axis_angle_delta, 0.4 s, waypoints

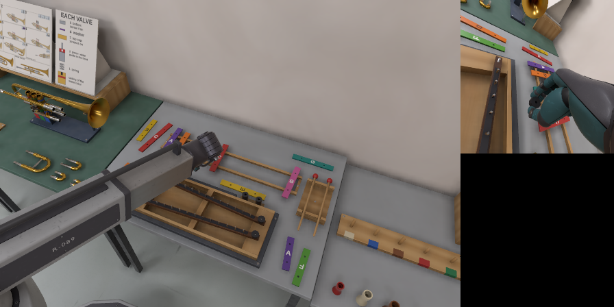R 709 112 77, 0 -1 -100, 27 96 -1, 17, tips 15 30 121, 24 62 123, 6 62 122, -8 28 64, -17 31 56. Base. Camera 263 -474 1000, 48 43 -76, 68 -74 1

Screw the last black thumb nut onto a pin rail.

position: -4.1 3.0 0.5; rotation: 0.02 0.02 1.00 43.4; gripper: 0.2; thumb: 0.2 1.6 -0.5; index: -0.1 -0.8 -0.2; middle: -0.1 -0.9 -0.4; ring: 0.0 0.0 -0.2; little: 0.0 0.0 0.1
base: 0.0 0.0 0.0
